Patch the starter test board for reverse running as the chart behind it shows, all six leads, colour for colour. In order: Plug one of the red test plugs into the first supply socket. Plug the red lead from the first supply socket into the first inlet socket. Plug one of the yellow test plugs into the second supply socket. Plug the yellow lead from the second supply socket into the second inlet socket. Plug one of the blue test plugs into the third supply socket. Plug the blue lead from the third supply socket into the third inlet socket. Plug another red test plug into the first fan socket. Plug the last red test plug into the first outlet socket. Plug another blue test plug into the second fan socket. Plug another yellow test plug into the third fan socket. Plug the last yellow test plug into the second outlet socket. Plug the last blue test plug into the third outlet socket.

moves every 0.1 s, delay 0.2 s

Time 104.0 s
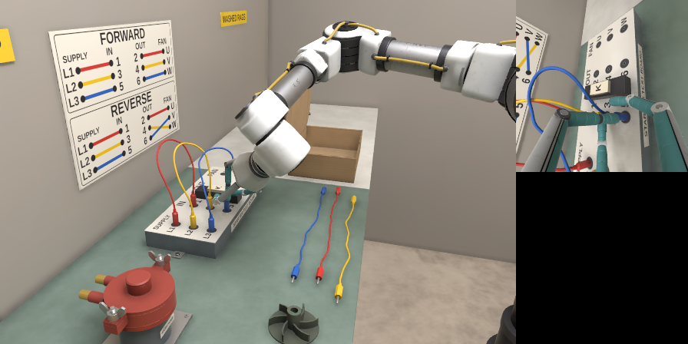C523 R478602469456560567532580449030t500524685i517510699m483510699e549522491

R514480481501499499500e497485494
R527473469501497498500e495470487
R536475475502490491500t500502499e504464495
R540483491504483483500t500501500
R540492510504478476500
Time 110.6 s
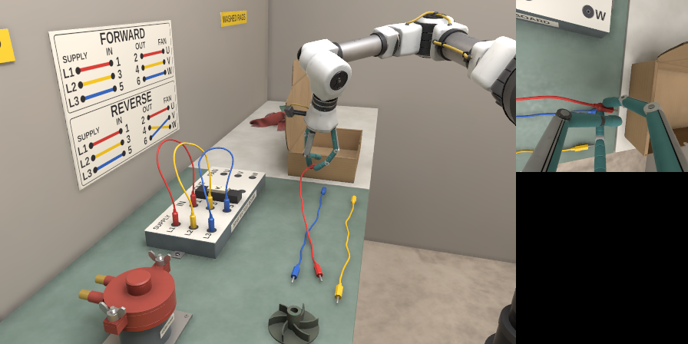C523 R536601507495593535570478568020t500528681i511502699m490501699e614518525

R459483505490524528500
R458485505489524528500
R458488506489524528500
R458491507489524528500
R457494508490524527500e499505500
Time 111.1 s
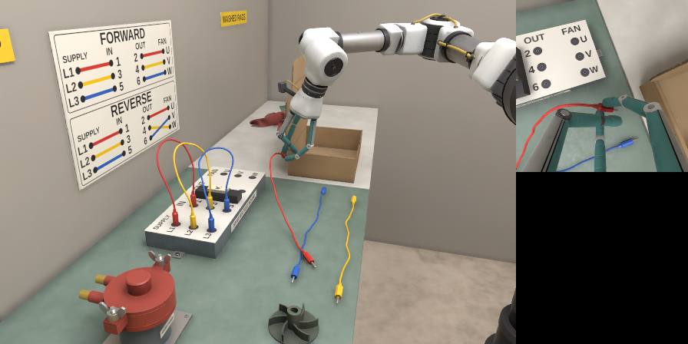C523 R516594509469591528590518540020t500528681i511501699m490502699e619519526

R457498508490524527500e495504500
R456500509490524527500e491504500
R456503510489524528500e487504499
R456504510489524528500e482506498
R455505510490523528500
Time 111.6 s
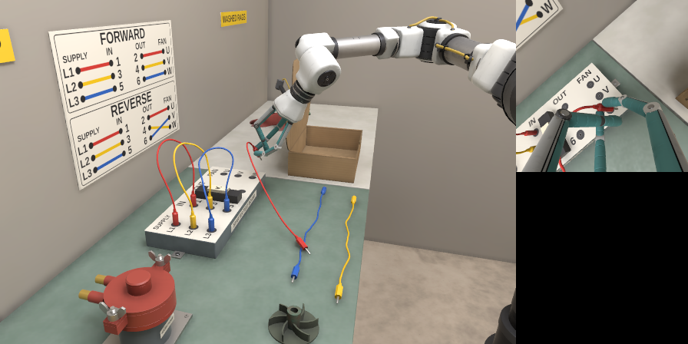C523 R497593514446579531583555504020t500528681i511501699m490502699e617521526

R457509509491521525500
R462514509492518522500
R472519507494512515500
R482521505497507508500
R491514503
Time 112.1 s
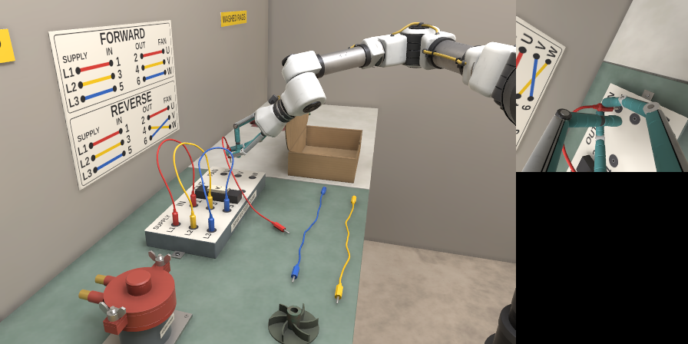C523 R478596520432562540556579473020t500528681i511501699m490502699e607524525

R497507501
hold
hold
hold
R503502499496500504500
R504505499492500506500
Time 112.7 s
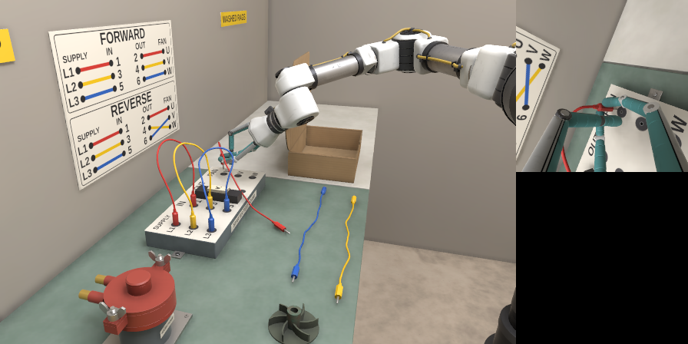C523 R475601521431559542551581470020t500528681i511501699m490502699e602527524

R505506499492500506500
R503505499
R501505498
R500505498e499500500
R501507498
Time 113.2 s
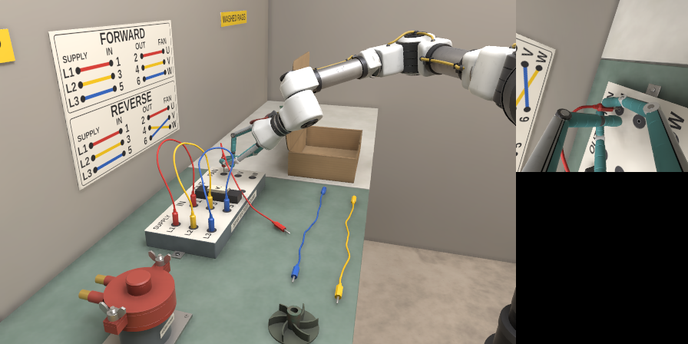C523 R476603521428558538546581464020t500528681i511501699m490502699e606529525

R501508498500501500500
R501508497500507500500
R500508496500514500500
R499508495500520500500
R499508495500521500500
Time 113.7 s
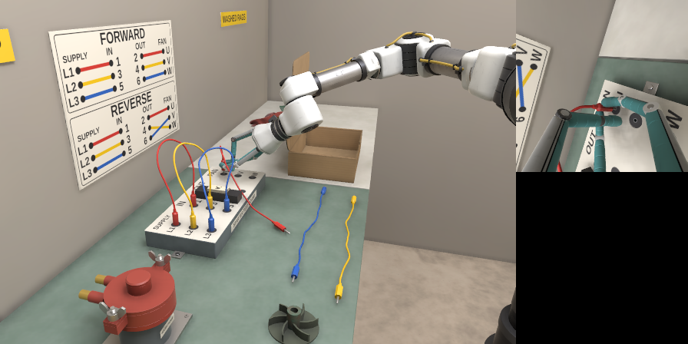C523 R476606521428558538545581463020t500528681i510500698m490501699e604530525

R499504496501516500500
hold
hold
hold
hold
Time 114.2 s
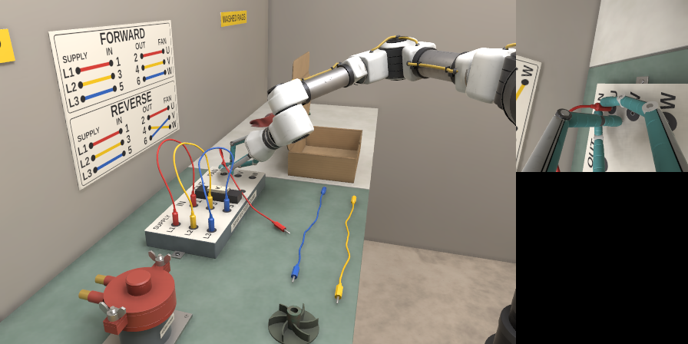C523 R476608520438557554535581454020t500528681i510498698m489499699e593532522

Ri510505500m491505500
Ri507504498m493504498
Ri507504498m493504498
Ri506506500m493506500
Ri503506503m498506502
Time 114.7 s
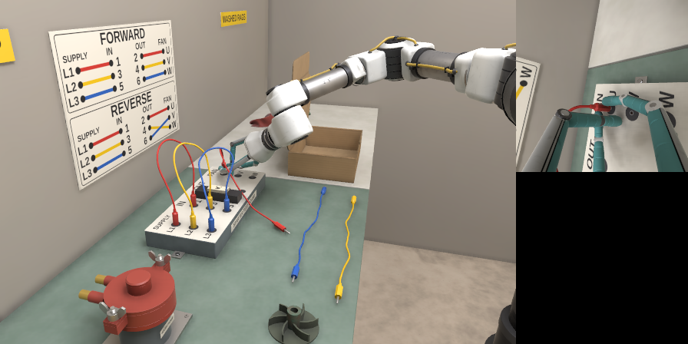C523 R476609521439558555535581453028t500528681i516501697m484502697e592532522

Ri500506503m500505502
Rm503503502
Ri498502501
hold
hold
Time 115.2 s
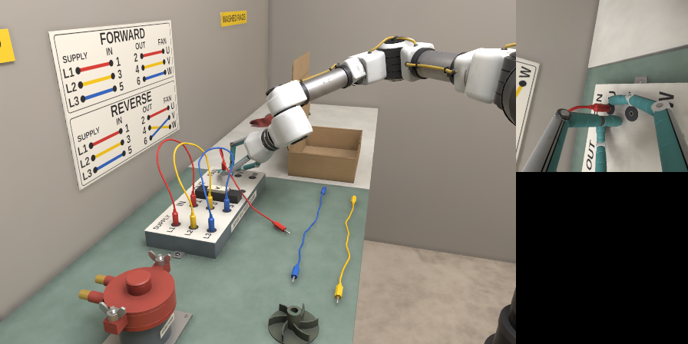C523 R476608521439558555535581453033t500528681i518509699m481509699e592532522

hold
R498485501501498498500e501491500
R495473503503497496500
R489467508504495494500
R485473511504495493500
R486485510503496495500
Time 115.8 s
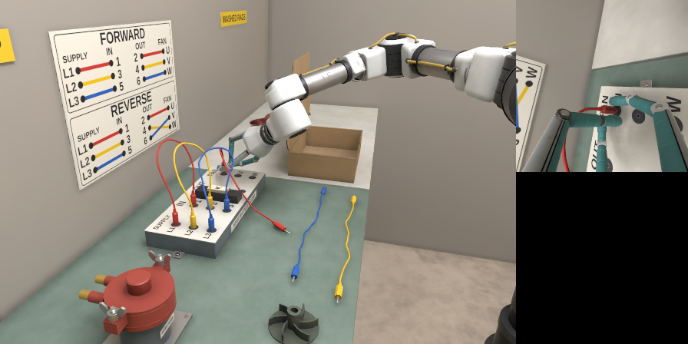C523 R475604522440558554538581456033t500528681i518510700m483510700e592530522

R491496506
R497503502
R500506500t500499500
R501507500
R501507499t500497502
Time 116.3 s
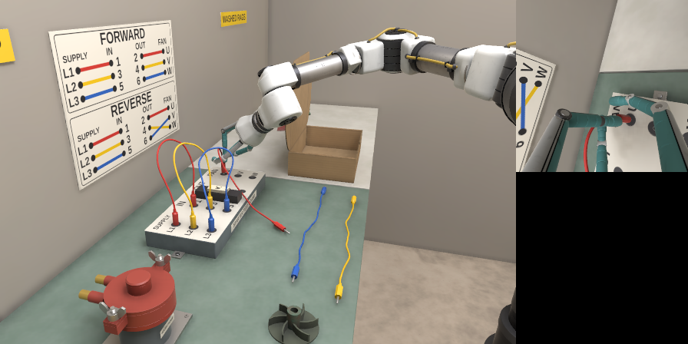C523 R471600525441560554545580460033t500529680i518510700m483510700e591527521

R502508499
R502510499t500499503
R502512499t500502502
R502514499t500505501
R502514500t500508499
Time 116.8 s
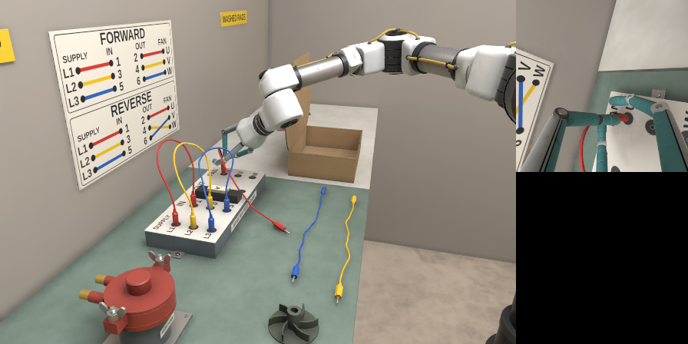C523 R471601524440560554544580460030t500524682i518510700m483510700e591528521

Rt500510496
Rt500510495
hold
Rt500510495
Rt500510495
R502506499
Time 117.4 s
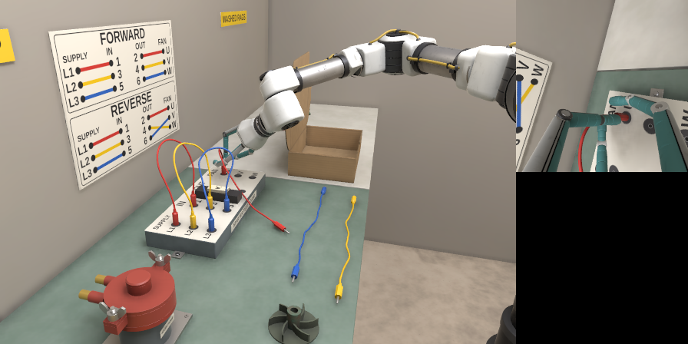C523 R472602524440560553544580460032t500527683i518510700m483510700e591528521

R504496498
R512486490e509492503
R525477478500500499500t500510494e514489504
R534471465496500496500e517485505
R538477456490500489500e511485502
R534486454484500481500
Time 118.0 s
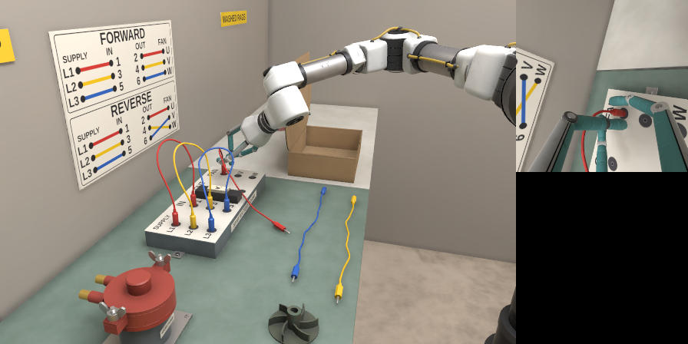C523 R476598520441561553545579459039t500537678i518510700m483510700e593526522

R528493454480500475500
R524497454477499472500
R522501453475499471500
R521505452474499471500
R522509452474499471500
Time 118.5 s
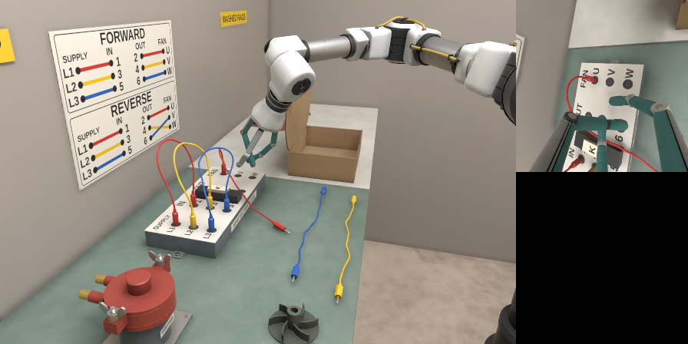C523 R490596501462585535564552443039t500538678i518510700m483510700e593521521

R523515451475499471500
R524520450475500472500
R524525449476500472500
R524527451477500474500e473524487
R521525456480499477500
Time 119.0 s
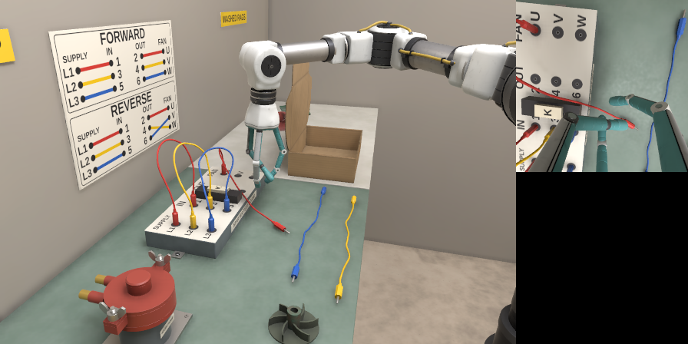C523 R501602479500600501575500434039t500538678i518510700m483510700e583523517

R518521464483500481500
R513514475488500487500
R507508485
hold
hold
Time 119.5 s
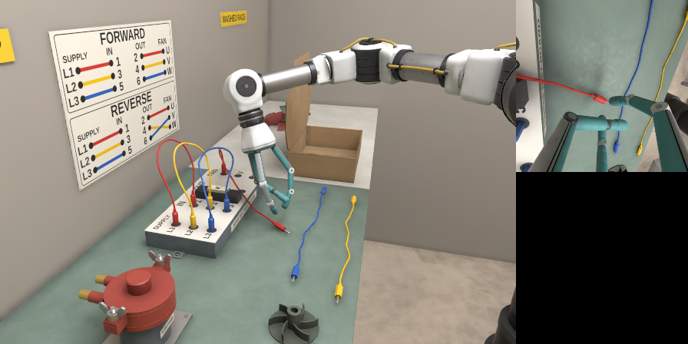C523 R510611463528593476570463439039t500538678i518510700m483510700e573532513

hold
R501499499
R501500500500500499500
R500504501499502498500
R498511503497505496500
R497519504495507495500
R496524505494508494500
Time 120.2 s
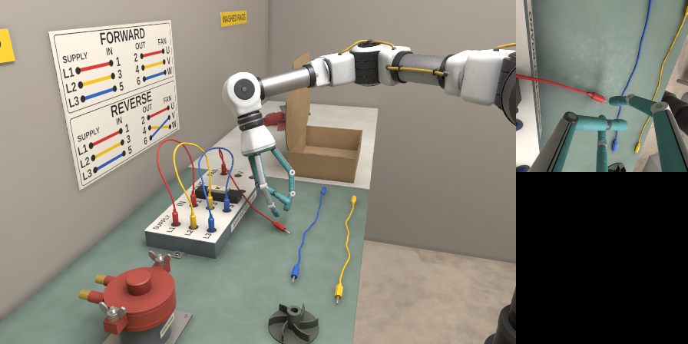C523 R510612462530592474569460439039t500538678i518510700m483510700e572535512

R497524503496506495500
R499522501
R500514499
R501507499
hold
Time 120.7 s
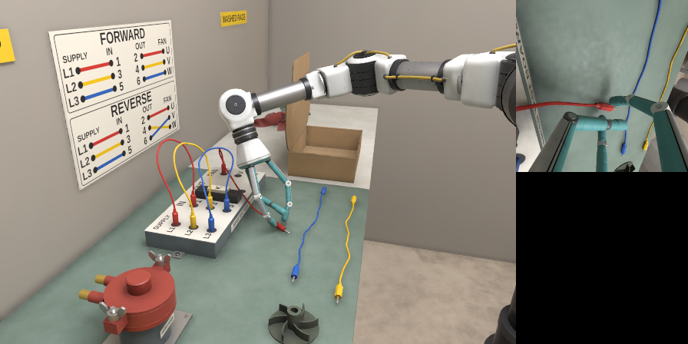C523 R509621463533588466561452436039t500538678i518510700m483510700e570540510

hold
hold
hold
Rt500493502i488494497m512493497
Rt500492502i488494498
Rt500492503i489494498m512494498
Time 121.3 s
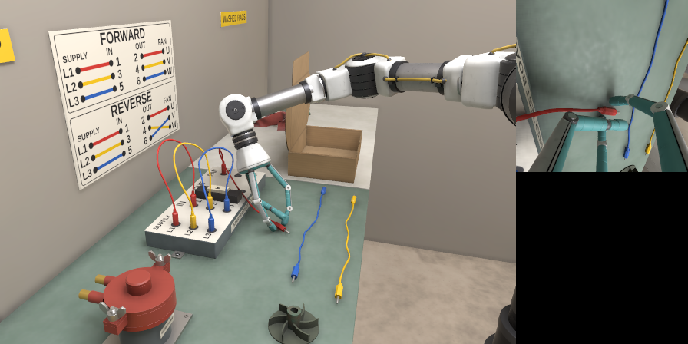C523 R509623463533588466560452436039t500538678i518510700m483510700e570541510

Ri489495498m511494498
Rt500498501i488495497m512495497
Ri487496496
Ri488497496
hold
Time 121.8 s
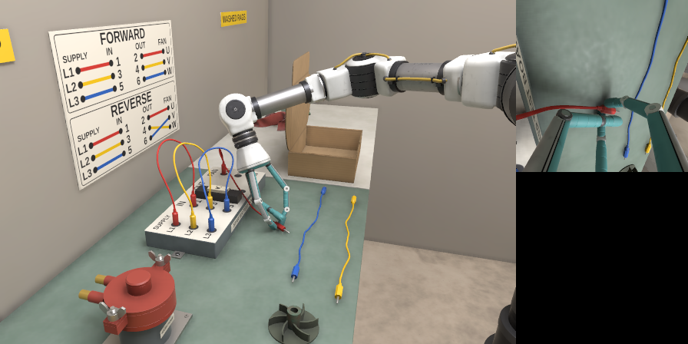C523 R509623463533588466560452436021t500528681i511504699m490504699e570541510

hold
R501489499
R500477499500500501500
R496461502502498505500
R492451506505496511500
R485452512510492518500
R480458517514490524500
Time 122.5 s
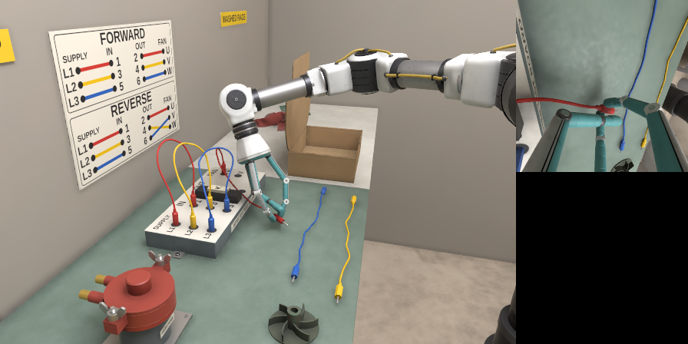C523 R509615464531589467562455436020t500528681i511503699m490502699e571538511

R476464520516488528500e522469512
R475467522517487530500e525475513
R475470522517487531500e529480514
R475474522517487531500e530488514
R474479523517487531500e532492514
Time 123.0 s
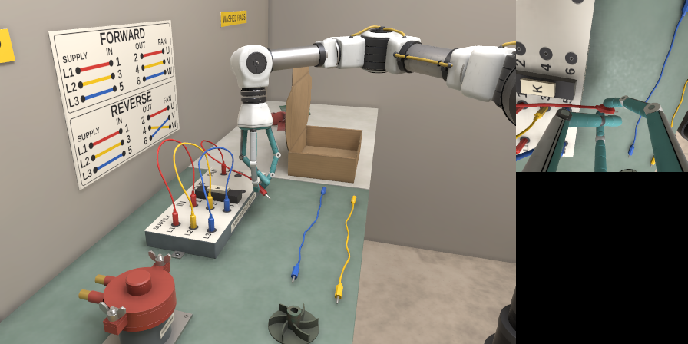C523 R498600473501599489581493442020t500528681i511503699m490502699e578526515

R474484525517487531500e534497514
R473491526517487531500
R473496527516487531500
R473502528516487531500
R472505528516487531500
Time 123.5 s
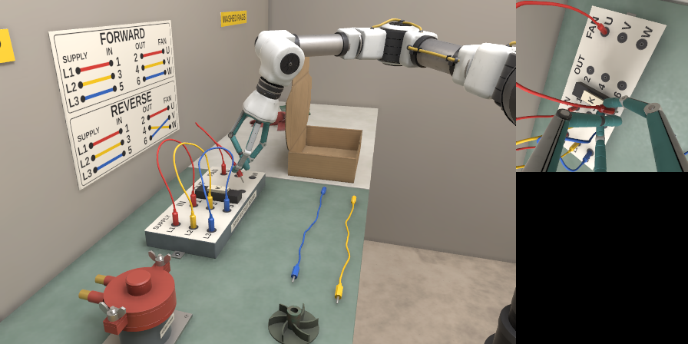C523 R484593485458590509582542462020t500528681i510503699m490502699e591522521

R473511526515488529500
R475516522513490525500
R481521515509493516500
R487522507
R493515502
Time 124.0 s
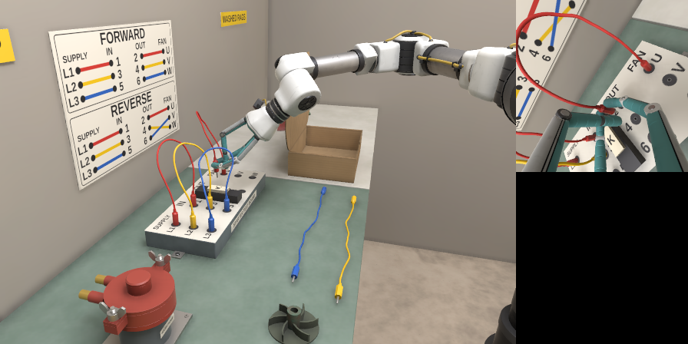C523 R470596497425564516563577487020t500528681i510503699m490502699e602529524

R497508499501500501500
hold
hold
hold
R500499499
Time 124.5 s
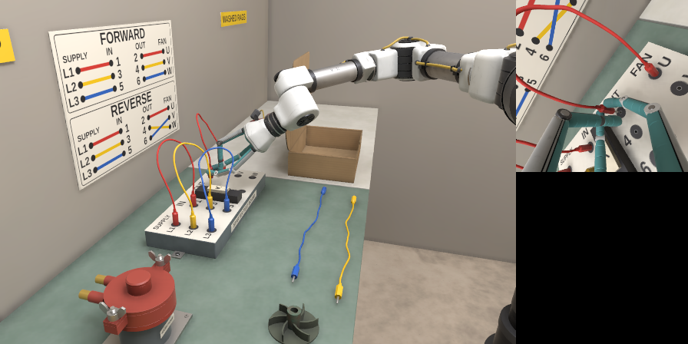C523 R468601499422560516560580490020t500528681i510503699m490502699e602533524

hold
R501500499501500501500e500498500
R501503498
R501505498502500502500
R501507498
R501509498
R502509499
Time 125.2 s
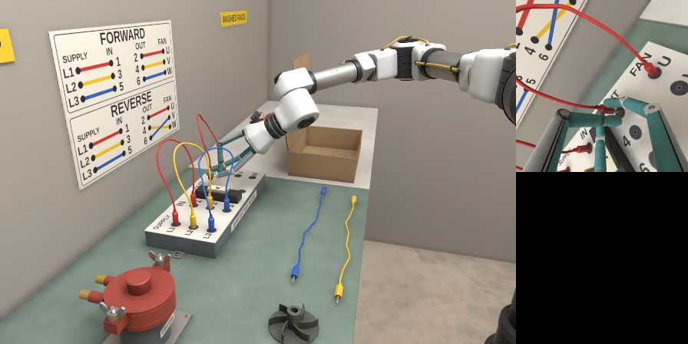C523 R467602499421560517559580491020t500528681i510503699m490502699e601533524

R502509499500496499500
R502508501500490499500
R503508502500484499500
R503508504500481500500
R501505503500484501500
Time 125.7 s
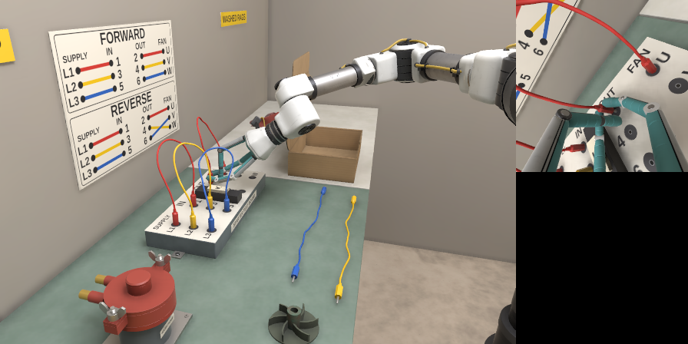C523 R468605498421559514559580494020t500528681i510501698m490500699e602534524

hold
R500501501
hold
R501501499
hold
